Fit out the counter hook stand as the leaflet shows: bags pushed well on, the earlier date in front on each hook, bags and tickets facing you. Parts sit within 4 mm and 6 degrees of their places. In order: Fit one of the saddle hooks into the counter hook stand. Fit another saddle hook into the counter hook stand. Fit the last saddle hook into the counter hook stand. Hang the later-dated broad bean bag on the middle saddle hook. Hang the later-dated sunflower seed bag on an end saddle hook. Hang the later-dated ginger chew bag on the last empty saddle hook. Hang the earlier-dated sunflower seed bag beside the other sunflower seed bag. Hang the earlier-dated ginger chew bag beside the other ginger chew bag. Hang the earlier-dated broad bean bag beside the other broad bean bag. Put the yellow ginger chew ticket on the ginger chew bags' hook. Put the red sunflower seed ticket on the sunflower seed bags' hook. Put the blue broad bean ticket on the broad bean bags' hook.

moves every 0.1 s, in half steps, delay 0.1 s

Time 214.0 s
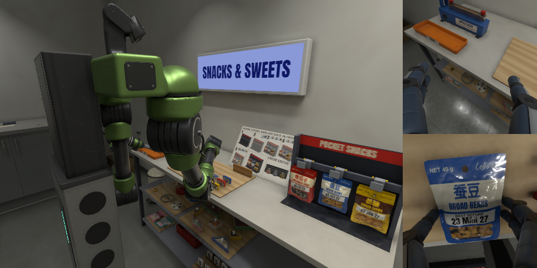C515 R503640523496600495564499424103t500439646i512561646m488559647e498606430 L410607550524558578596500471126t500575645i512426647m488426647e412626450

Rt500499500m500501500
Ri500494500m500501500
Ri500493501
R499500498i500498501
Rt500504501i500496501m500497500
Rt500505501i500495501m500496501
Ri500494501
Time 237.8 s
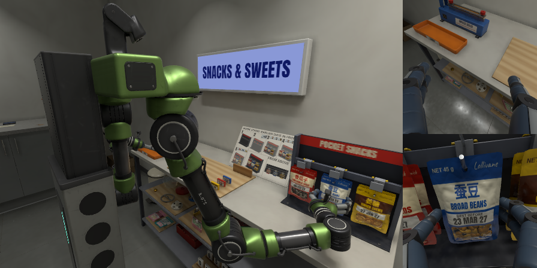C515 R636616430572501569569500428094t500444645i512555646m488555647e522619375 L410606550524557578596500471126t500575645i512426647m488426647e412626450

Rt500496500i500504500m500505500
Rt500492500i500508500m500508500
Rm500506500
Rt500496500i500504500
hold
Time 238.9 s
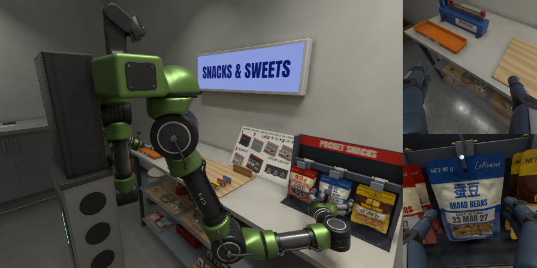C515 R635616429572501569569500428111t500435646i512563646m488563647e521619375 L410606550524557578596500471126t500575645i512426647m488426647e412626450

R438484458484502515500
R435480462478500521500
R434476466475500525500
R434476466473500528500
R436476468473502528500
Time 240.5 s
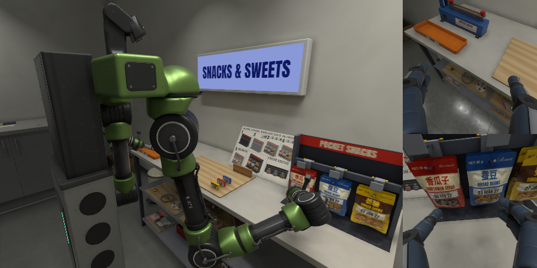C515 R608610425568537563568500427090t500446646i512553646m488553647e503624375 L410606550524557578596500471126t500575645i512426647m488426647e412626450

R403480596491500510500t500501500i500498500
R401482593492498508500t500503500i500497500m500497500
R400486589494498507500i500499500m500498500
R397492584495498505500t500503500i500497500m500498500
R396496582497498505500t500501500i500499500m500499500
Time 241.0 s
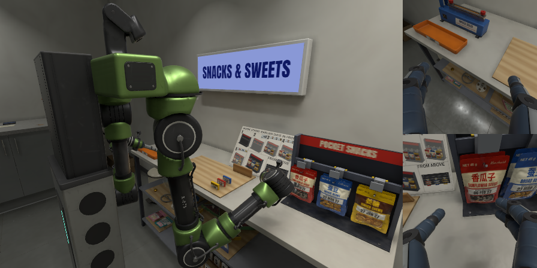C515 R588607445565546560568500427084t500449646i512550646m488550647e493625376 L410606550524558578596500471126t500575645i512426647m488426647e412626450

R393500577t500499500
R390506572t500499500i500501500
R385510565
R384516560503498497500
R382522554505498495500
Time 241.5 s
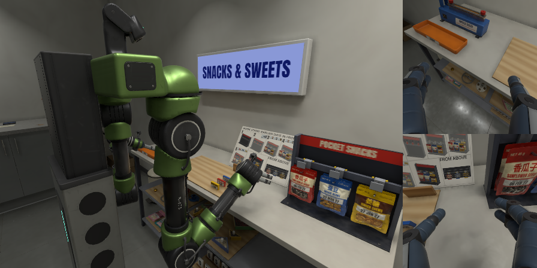C515 R566608461564549559568500427083t500449646i512549646m488550647e483626372 L410607550524558578596500471126t500575645i512426647m488426647e412626450

R379528551506498493500
R376532546508500494500
R376534544508498492500
R375536542508498492500
R375536542508498492500
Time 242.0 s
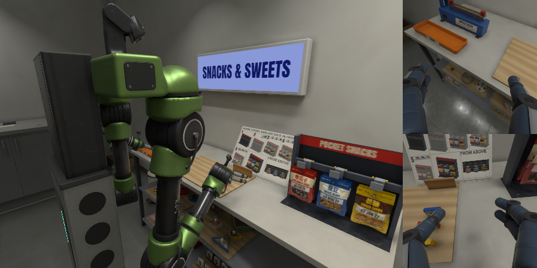C515 R542614472566544561568499427083t500449646i512550646m488550647e475624358 L410606550524558578596500471126t500575645i512426647m488426647e412626451

R374536544510498492500
R379538543510498492500
R397544541508498492500
R422554534508498494500
R458566529
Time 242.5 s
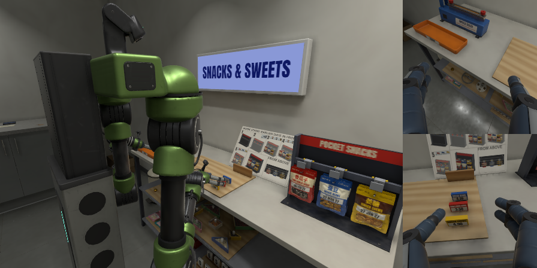C515 R517622481569537563568499426083t500449646i512550646m488550647e483622349 L410606550524557578596500471126t500575645i512426647m488426647e412626451

R486574523
R501556515
R503532505500498500500
hold
R500504498
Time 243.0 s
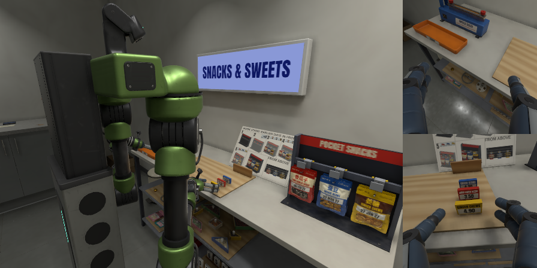C515 R513633486569534564568500427083t500449646i512550646m488550647e485623351 L410606550524558578596500471126t500575645i512426647m488426647e412626451

hold
hold
R510512511t500505500i500495500m500495500
R520524521
R528528529t500505500i500495500m500495500
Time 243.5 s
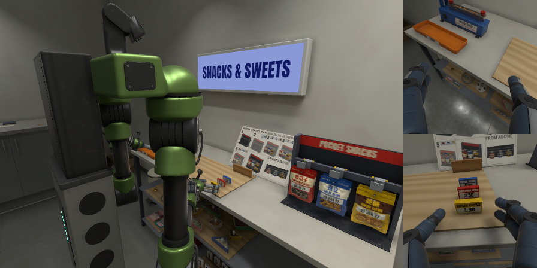C515 R513634486568534565569500427081t500450646i512549646m488549647e485623351 L410606550524557578596500471126t500575645i512426647m488426647e412626451

R528522529t500505500i500495500m500495500
R522512520t500505500i500495500m500495500
Rt500505500i500495500m500495500
Rt500505500i500495500m500495500
R500500500t500505500i500495500m500495500
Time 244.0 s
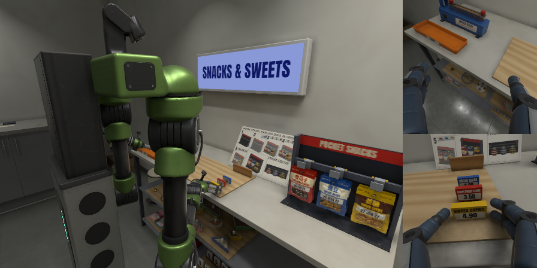C515 R518639491568534564569500427066t500458646i512541646m488541647e484624356 L410607550524558578596500471126t500575645i512426647m488426647e412626451

Rt500505500i500495500m500495500
Rt500505500i500495500m500495500
Rt500505500i500495500m500495500
Rt500501500i500495500m500499500
Rt500504499i500498500m500497500
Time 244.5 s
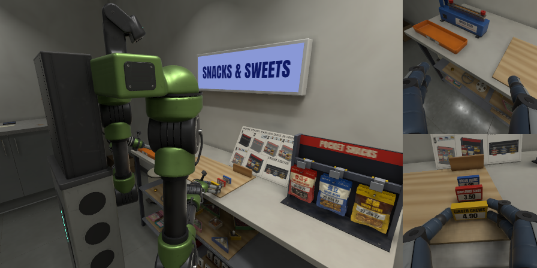C515 R518639491568534564569500427053t500464646i512535647m488535647e484624356 L410607550524558578596500471126t500575645i512426647m488426647e412626451

Rt500509498i500495499m500494499
Rt500512497i500492498m500491498
Rt500511498
Rt500511498i500491498m500490498
Ri500491499
R501500496
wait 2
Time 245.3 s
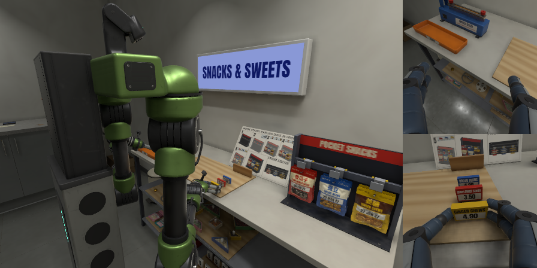C515 R518639491568534565569500427051t500466645i512534646m488534646e484624356 L410607550524558578596500471126t500575645i512426647m488426647e412626451

hold
R501476496
R501450496
R500422498
R501406496
R511402488
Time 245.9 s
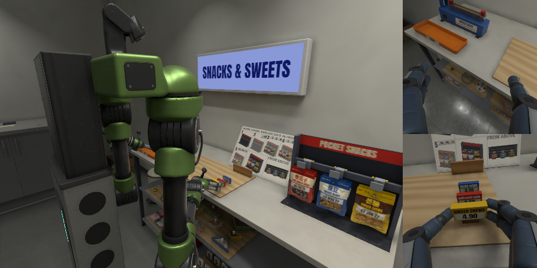C515 R518633491568534564569500427051t500465645i512534646m488533646e484624357 L410607550524558578596500471126t500575645i512426647m488426647e412626451

R528406476
R554416457
R576426440502500499500
R590434427
R595436422
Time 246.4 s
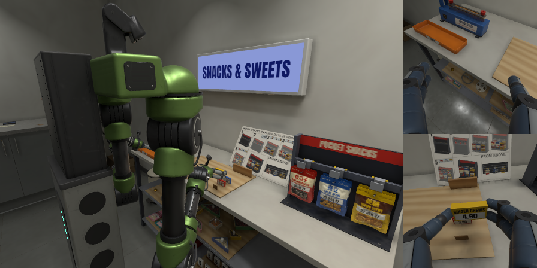C515 R525615485568534565569500427051t500465645i512534646m488533646e482624357 L410607550524558578596500471126t500575645i512426647m488426647e412626451

R597434421
R597436421500502498500
R599436421
R599438421500502498500
R599438421
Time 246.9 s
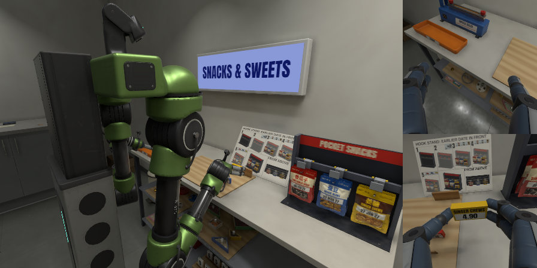C515 R545602470568533565569500428051t500465645i512534646m488533646e475624359 L410606550524557578596500471126t500575645i512426647m488426647e412626451

R599438421500502498500
R602442420
R602446420500502498500
R604450418
R606456419
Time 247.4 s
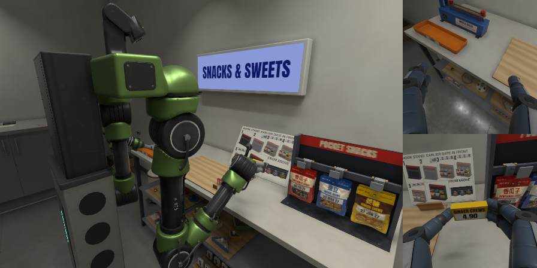C515 R566590454569532565569500427051t500465645i512534646m488533646e481626372 L410606550524557578596500471126t500575645i512426647m488426647e412626451

R608460419
R608464419
R611470418
R611474418
R612476418
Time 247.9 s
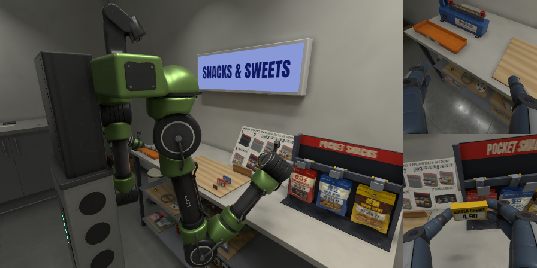C515 R589582438569532565569500427051t500465645i512534646m488533646e502624377 L410606550524557578596500471126t500575645i512426647m488426647e412626451

R612478418
R612478418
R612478418
R612478418
R612478418
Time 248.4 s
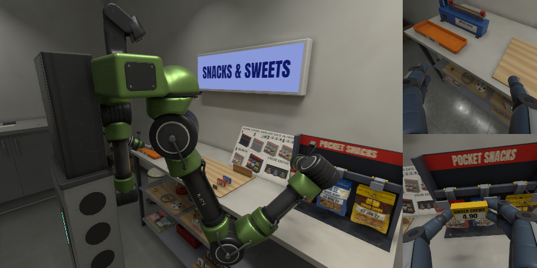C515 R612578421569532565569500427051t500465645i512534646m488533646e522618373 L410606550524557578596500471126t500575645i512426647m488426647e412626451

R612478418
R610480422
R605484431
R600488444
R595496463500502498500
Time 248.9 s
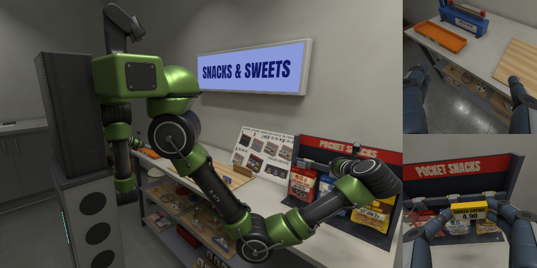C515 R636574405569532565569500427051t500465645i512534646m488533646e541608366 L410606550524557578596500471126t500575645i512426647m488426647e412626451

R585502480
R558504491
R529502499
R508500500
hold
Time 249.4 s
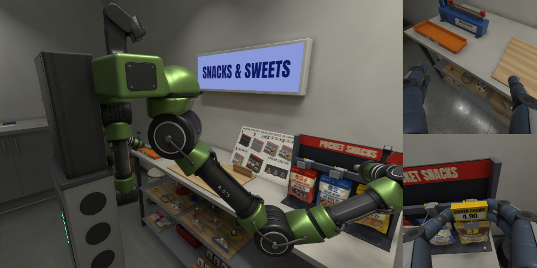C515 R651575400569532565568500427051t500465645i512534646m488533646e550599363 L410606550524557578596500471126t500575645i512426647m488426647e412626450

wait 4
R496496501
hold
R496496501
hold
hold
R497508503
R497518503
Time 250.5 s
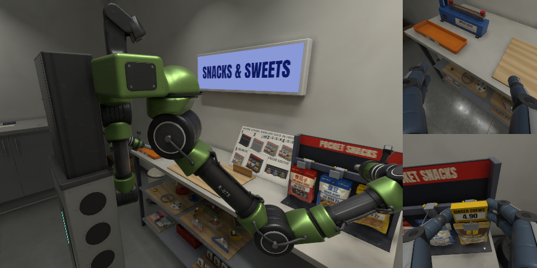C515 R652575401570532565568500427051t500465645i512534646m488533646e550599364 L410606550524557578596500471126t500575645i512426647m488426647e412626450

R497528505
R497530503499502498500
R497528503
R498526501
R496524501
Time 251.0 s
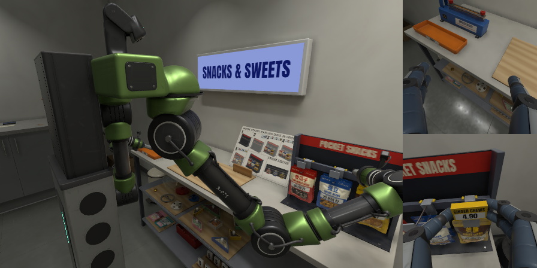C515 R652580401570531564568499426051t500465645i512534646m488533646e548601364 L410606550524557578596500471126t500575645i512426647m488426647e412626450

R496524499
R496522499
R498520500
R498514500
hold
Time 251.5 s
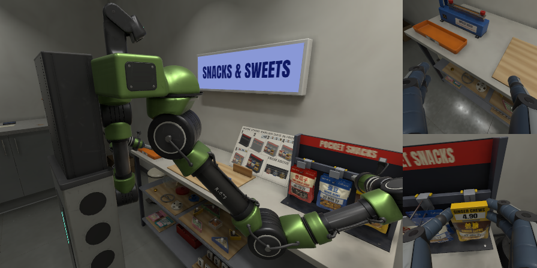C515 R652585401570531564568499426051t500465645i512534646m488533646e546603365 L410606550524557578596500471126t500575645i512426647m488426647e412626450

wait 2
Rt500506499i500495499m500496499
Rt500499500i500499500m500499500
Rt500498500i500501500m500501500
Rt500497500i500503500m500503500
Rt500497500i500504500m500504500
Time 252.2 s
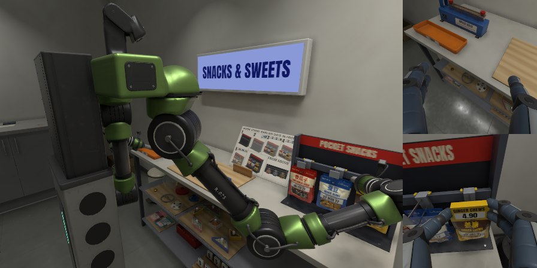C515 R652586401570531564567499426054t500463645i512535647m488535646e546603365 L410606550524557578596500471126t500575645i512426647m488426647e412626450

Rt500495500i500506500m500506500
hold
hold
Ri500501500
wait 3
R472490481t500492500i500508500m500508500
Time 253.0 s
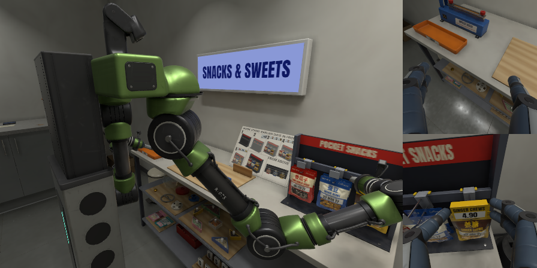C515 R652586401570531564567499426065t500458645i512541647m488541646e546603365 L410606550524557578596500471126t500575645i512426647m488426647e412626451

R445482464t500491500i500509500m500509500
R411482452
R389488457
R382498479500498502500
R382508510497498503500
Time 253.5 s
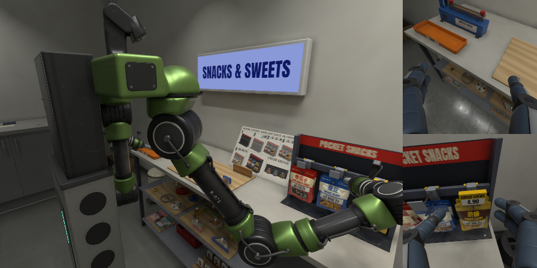C515 R640584395571531563567499426082t500450645i512549647m488549646e539608362 L410606550524557578596500471126t500575645i512426647m488426647e412626451

R391516550497498505500
R399522578494498507500
R404526598494498509500
R407528605494498509500
R408528607494498509500
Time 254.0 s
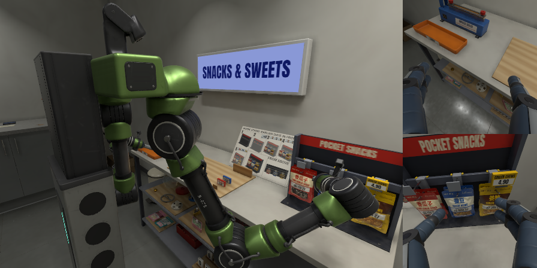C515 R619588404569536563568499426083t500449645i512549647m488549646e523618368 L410606550524558578596500471126t500575645i512426647m488426647e412626451

R408528609494498509500
R408528609494498509500
R408528607494500509500
R408528607494500507500
R408530607494498507500
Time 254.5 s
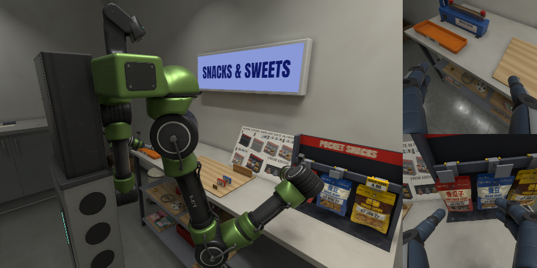C515 R600594427566543561568500427083t500449645i512549647m488549646e507623376 L410606550524557578596500471126t500575645i512426647m488426647e412626450

R407530605494498507500
R405530602
R402530598497498505500
R399532595
R396534590
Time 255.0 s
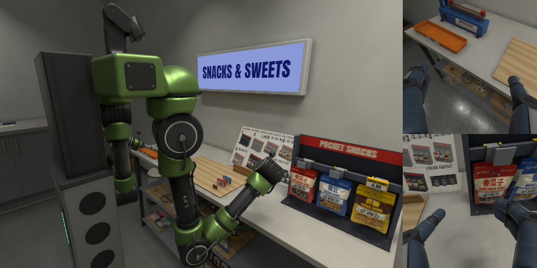C515 R581601449564549559568499427083t500449645i512549647m488549646e493625377 L410606550524558578596500471126t500575645i512426647m488426647e412626450

R392536587502498499500
R389536582505498497500
R388538578505498495500
R386538573508498494500
R382538570508498492500
